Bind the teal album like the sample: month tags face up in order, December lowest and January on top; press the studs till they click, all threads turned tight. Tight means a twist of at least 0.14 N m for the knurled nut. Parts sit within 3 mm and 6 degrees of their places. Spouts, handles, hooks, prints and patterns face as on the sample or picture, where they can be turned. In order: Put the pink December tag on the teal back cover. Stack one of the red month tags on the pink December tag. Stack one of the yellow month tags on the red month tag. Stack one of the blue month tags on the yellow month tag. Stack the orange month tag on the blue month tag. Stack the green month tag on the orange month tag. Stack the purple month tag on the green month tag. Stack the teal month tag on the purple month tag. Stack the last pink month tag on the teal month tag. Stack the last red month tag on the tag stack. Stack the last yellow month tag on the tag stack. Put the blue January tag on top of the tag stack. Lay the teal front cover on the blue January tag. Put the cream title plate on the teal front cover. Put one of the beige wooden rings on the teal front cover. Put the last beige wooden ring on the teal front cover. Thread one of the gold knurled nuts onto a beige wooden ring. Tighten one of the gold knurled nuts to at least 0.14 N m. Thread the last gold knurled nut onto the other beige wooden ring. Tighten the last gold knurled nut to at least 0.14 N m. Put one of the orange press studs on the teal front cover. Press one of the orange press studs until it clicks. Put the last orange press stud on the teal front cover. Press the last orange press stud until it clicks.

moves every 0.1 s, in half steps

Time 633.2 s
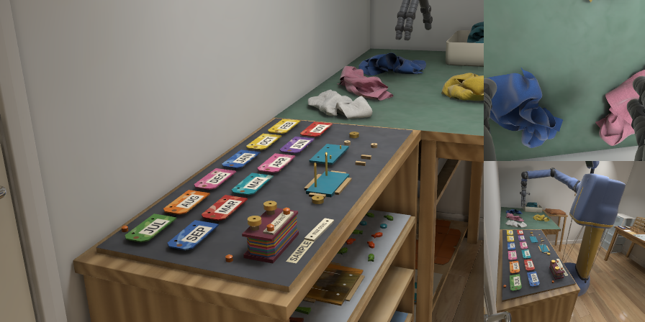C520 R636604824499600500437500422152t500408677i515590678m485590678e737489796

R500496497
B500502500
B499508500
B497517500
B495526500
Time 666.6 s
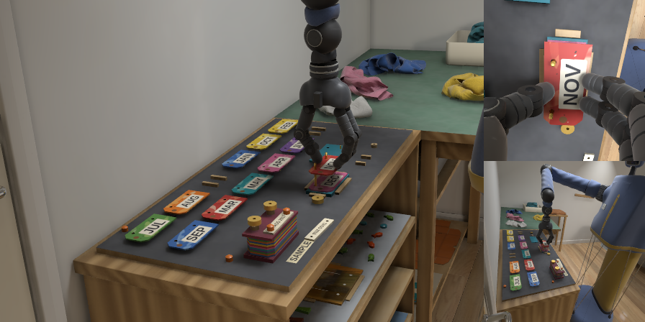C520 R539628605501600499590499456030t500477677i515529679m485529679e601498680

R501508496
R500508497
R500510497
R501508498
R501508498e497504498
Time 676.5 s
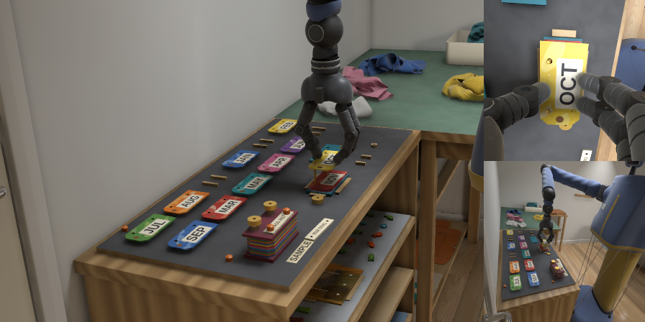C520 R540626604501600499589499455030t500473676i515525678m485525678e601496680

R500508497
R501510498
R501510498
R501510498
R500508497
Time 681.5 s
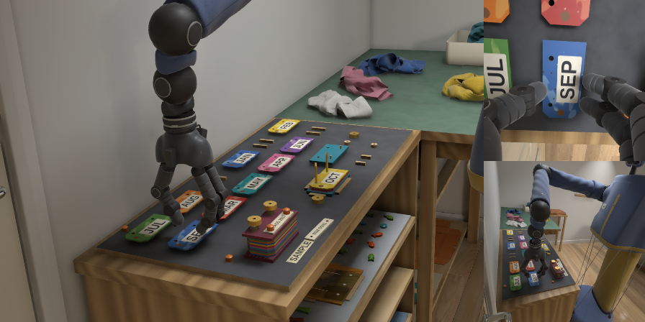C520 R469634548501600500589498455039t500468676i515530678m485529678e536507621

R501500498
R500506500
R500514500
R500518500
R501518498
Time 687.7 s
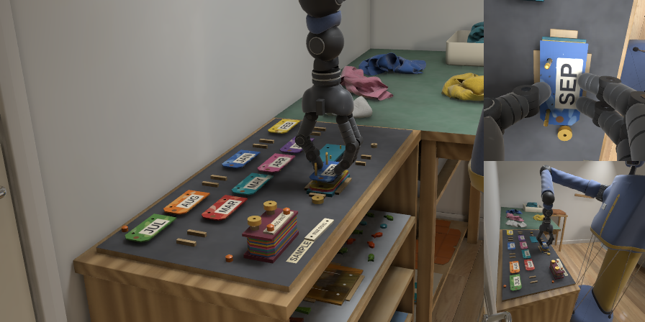C520 R540632604501600500590499456030t500473676i515525678m485525678e599501680

R501510498
R501510498
R501510496e500506503
R501510496
R500506497
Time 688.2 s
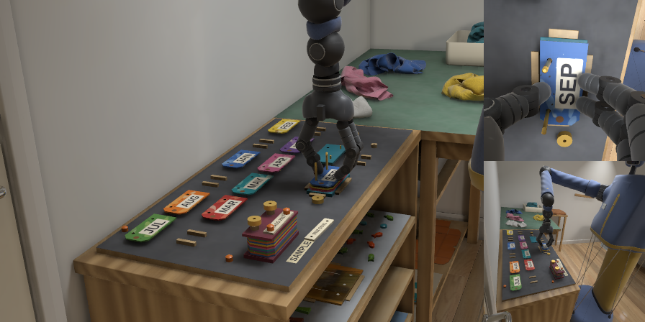C520 R540635604501600500590499456030t500473676i515525678m485525678e598502680

R500502497
hold
hold
R500496497
R500494497t500507498i500495498m500494498
R500484497t500501499i500501499m500500499
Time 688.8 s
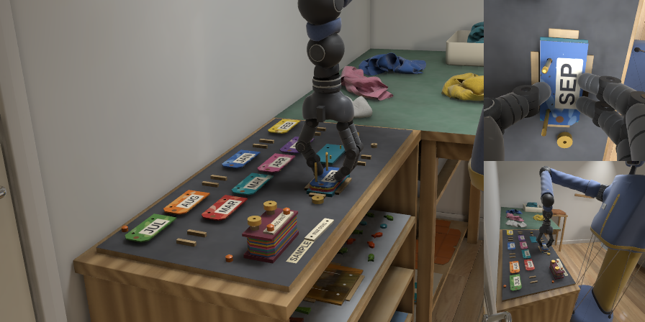C520 R540635604501600500590499456030t500473676i515525678m485525678e598502680

R500472497t500496500i500504500m500504500
R500450497i500505500m500505500
R500436497
R486440495e510458497
R467458490e490470490
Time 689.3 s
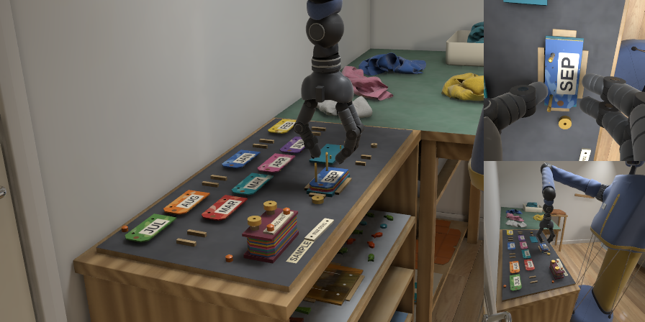C520 R539624604501600500590499456039t500469676i515530678m485530678e600494680

R439478484e461486478
R417492479e444500472
R404498474e431502462
R400500473
R400506473
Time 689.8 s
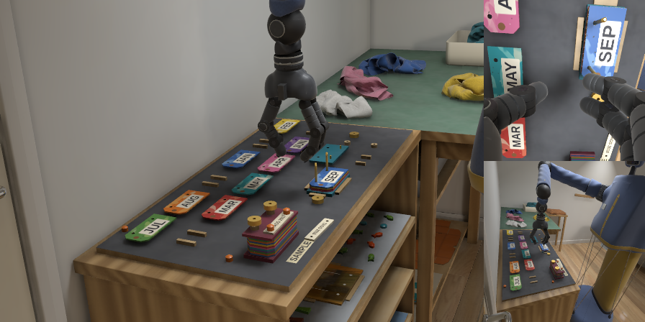C520 R518621599502600500590498456039t500469676i515530678m485530678e585492670

R398512475
R398518475
R398522475e431524452
R401524474499500502500e432524448
R401524474
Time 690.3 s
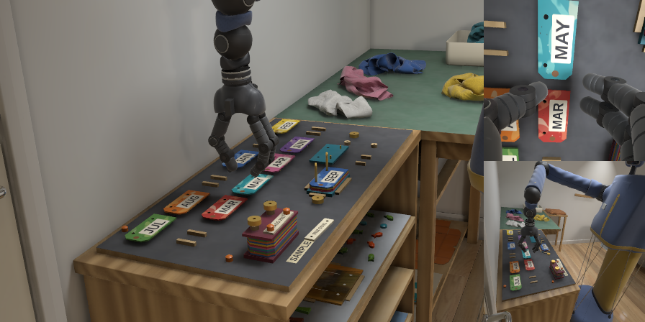C520 R492626593502600499590498456039t500469676i515530678m485530678e566498657

R401524474
R403524476
R410524479502500501500
R422520480
R444514485
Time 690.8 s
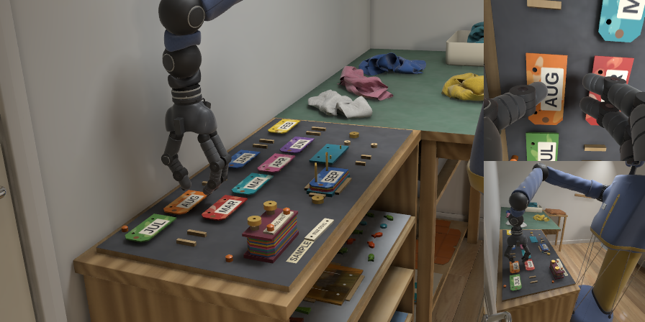C520 R467633588503600499590497456039t500469676i515530678m485530678e550505641

R465506490
R485502496
hold
R501498498
hold
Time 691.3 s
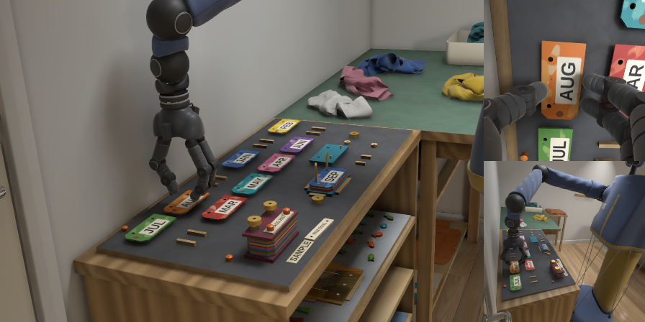C520 R463634587502600499590498456039t500469676i515530678m485530678e547506638

R500498497
R500506497
R498512499
R500516500
R501516498
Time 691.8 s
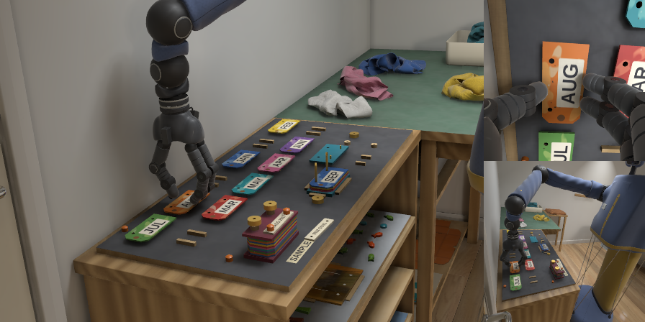C520 R462637587502600499590498456039t500469676i515530678m485530678e547508638

hold
hold
R500498497
hold
Rt500504500i500496500m500496500
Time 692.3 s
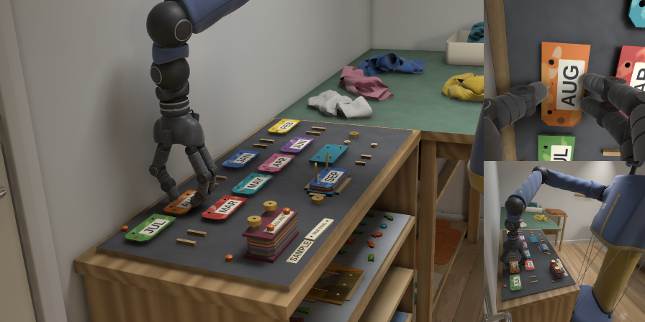C520 R462638587502600499590498456039t500469676i515530678m485530678e546509638

Ri500495500m500495500
Rt500504500i500495500m500495500
Rt500504500i500501500m500499500
Rt500504500i500501500m500501500
Rt500500501i500499500m500499500
Rt500503499i500495499m500495499
R502500497t500507497i500492498m500492498
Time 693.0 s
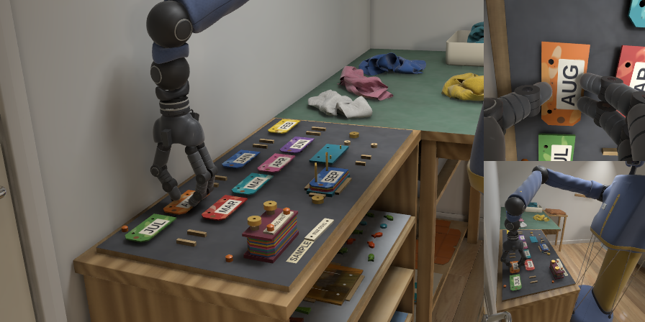C520 R462638587502600500590498456030t500474677i515527678m485526678e546509638

R502498497t500510496i500491497m500490497
R501486498e498492496
R504472498e503480500
R522462501
R545462507
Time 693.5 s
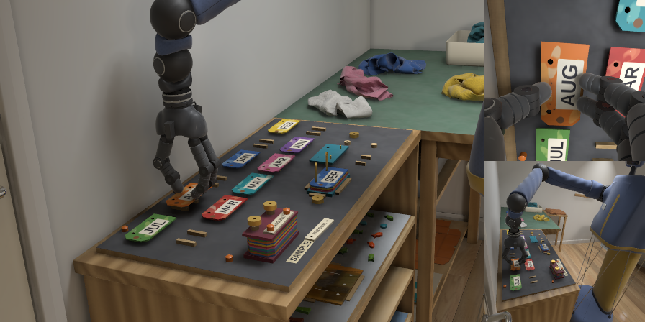C520 R465633588502600500590498456030t500473676i515526678m485526678e548505639

R575466517
R597474522
R610478524
R613478524e572482568
R614478522e574480565
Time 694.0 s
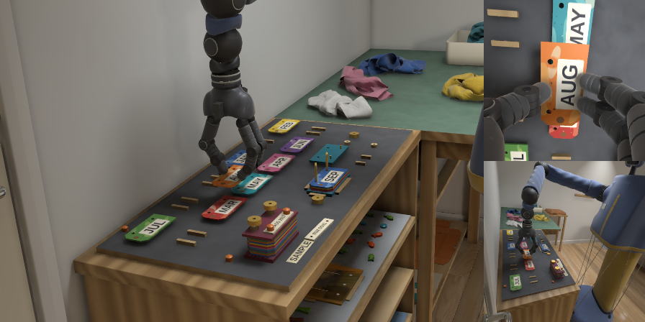C520 R491626594501600500590499456030t500473676i515526678m485526678e564499656

R611478523e575482560
R611480523500502497500e579486561
R613484524e580488557
R616488523e583492556
R614492522e581494549
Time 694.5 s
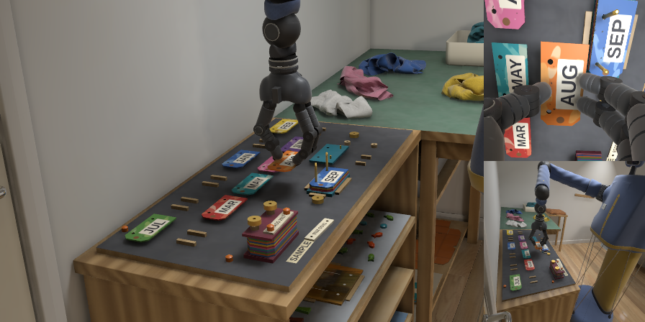C520 R521622600501600499589499455030t500473676i515526678m485526678e585494671

R607496522
R595498518
R570498514
R544498509
R519498502
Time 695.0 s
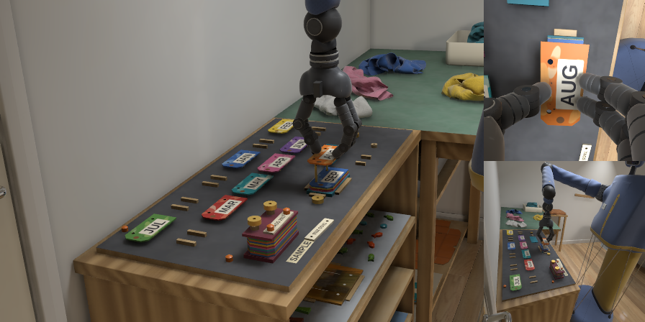C520 R540622604501600499589498455030t500473676i515526678m485526678e601494680

hold
hold
hold
R502502497
R504506498
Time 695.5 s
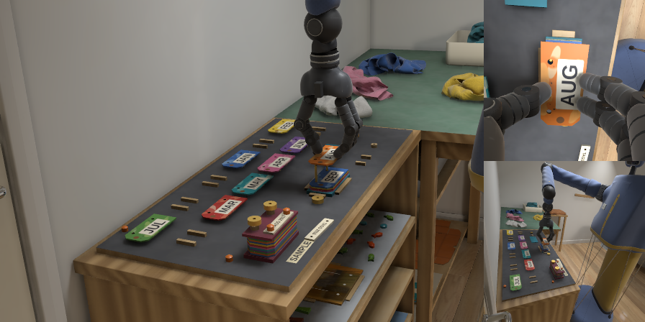C520 R540623604502600499589498455030t500473676i515526678m485526678e602494680

R501508498
R500508497
R500508497
R500508497
R501508498
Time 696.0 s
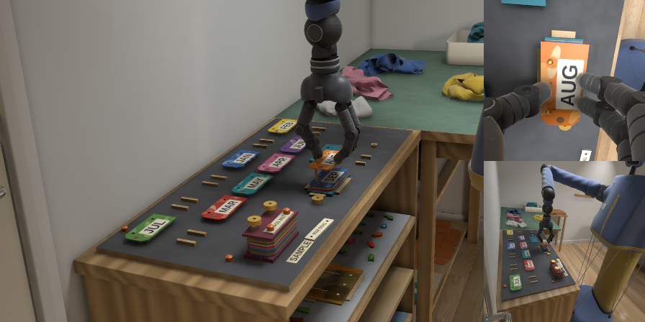C520 R540626605502600499589498455030t500473676i515526678m485526678e601496680

R502510497
R501510496
R500508497e500502500
R500508497e502502501
R500508497
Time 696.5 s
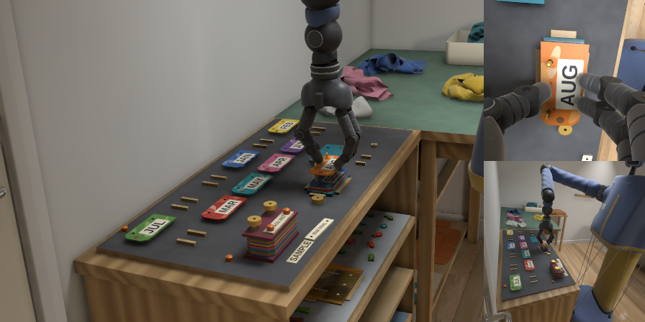C520 R540629604502600499589498455030t500473676i515526678m485526678e600497680

R501508498
R501508498
R502510497
R501510496
R500508497
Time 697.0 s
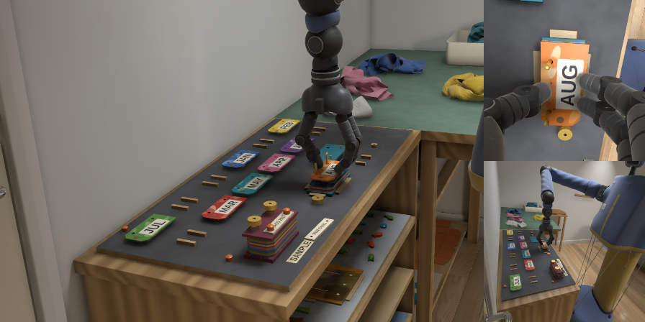C520 R540632604502600499589498455030t500473676i515526678m485526678e599500680

R500508497
R501508498
R501508498
R500508497
R500508497
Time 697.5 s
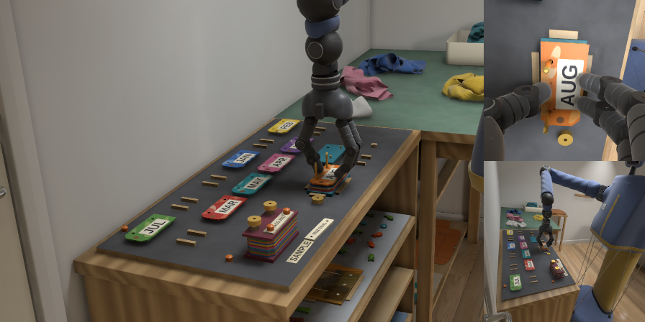C520 R540634605502600499589498455030t500473676i515526678m485526678e599502680

R500506497
hold
hold
R501496496t500510497
R501492496t500507498i500494498m500494498
R500482497t500500499i500500499m500500499
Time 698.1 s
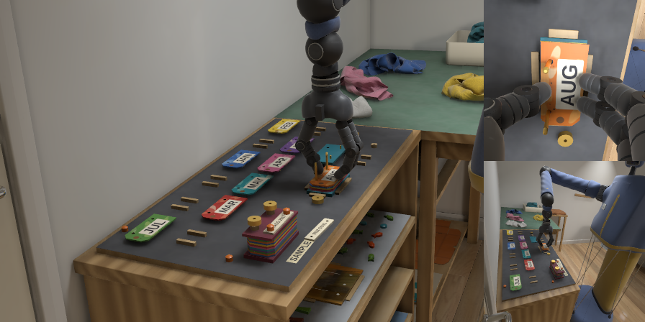C520 R540635604502600499589498455030t500473676i515526678m485526678e599502680

R500468497t500496500i500504500m500504500
R500446497t500495500m500505500
R495434496i500504501e514454498
R475444486m500502500
R452466473500500500500i500501500
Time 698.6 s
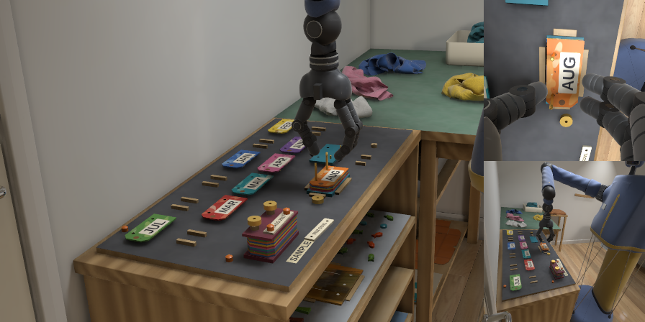C520 R538622604501600499589498455039t500468676i515530678m485530678e600493679

R428488460
R407496451e417500454
R397500446
R399502445
R400508446
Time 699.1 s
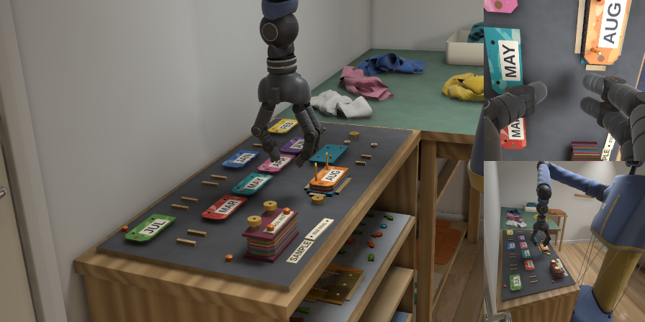C520 R515622592503600499589497455040t500468676i515530678m485530678e579494666

R399512445e418518439
R397516446e420518436
R397518446
R399518448
R399518448
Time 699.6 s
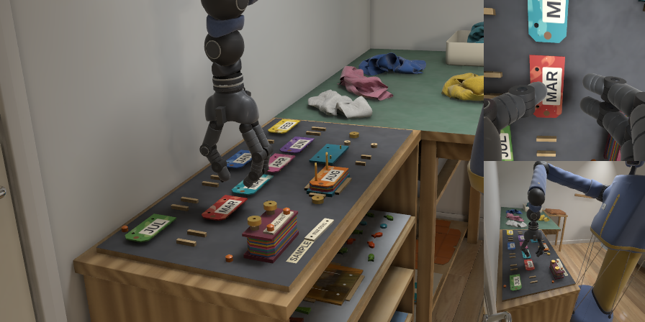C520 R488626579503600499589497455040t500468676i515530678m485530678e557499649

R400518446
R400518446e432522418
R399518448
R399518448
R405518450
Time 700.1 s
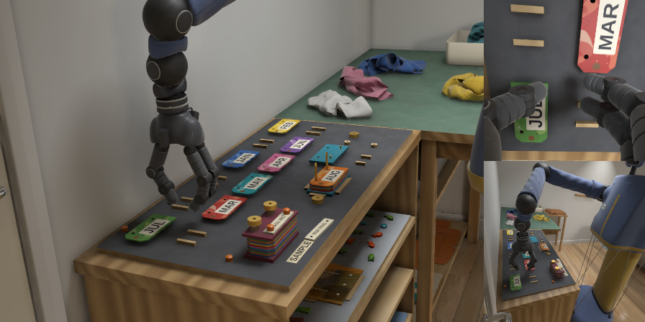C520 R464631567503600499589497455040t500468676i515530678m485530678e539505627

R416516455
R439510468
R462506481
R483500492
hold
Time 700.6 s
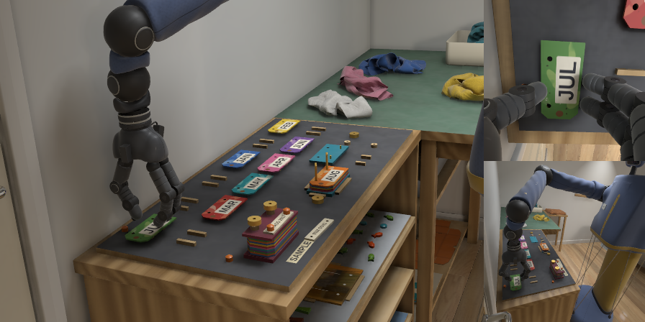C520 R447634558502600499589498455040t500468676i515530678m485530678e531509612

hold
hold
hold
hold
R503498500
R503500500
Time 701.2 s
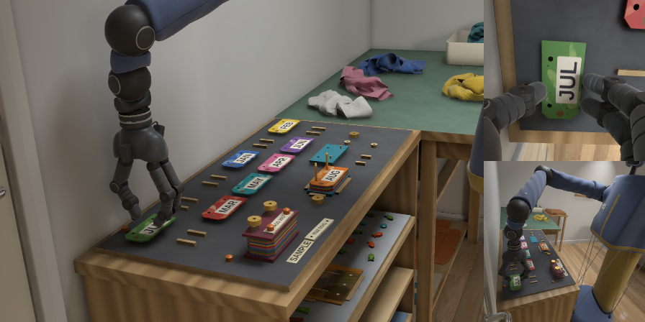C520 R447634558502600499589498455040t500468676i515530678m485530678e532509613

hold
hold
hold
R501504498
R500512500500498500500
R498516499
